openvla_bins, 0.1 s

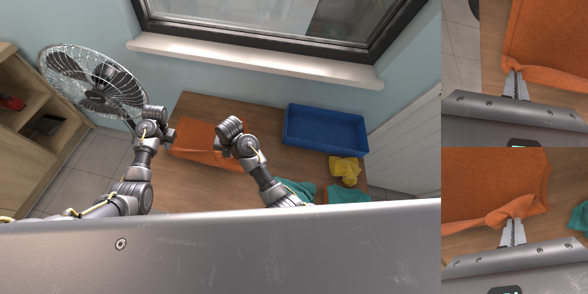R 33 33 771, 2 43 90, 97 21 -12, 3. L -252 0 839, -3 58 82, 97 21 -12, 3. Base. Camera 800, 0 -48 -88

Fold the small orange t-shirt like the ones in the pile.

130 123 134 128 128 128 0 129 126 131 123 127 129 2 128 128 128
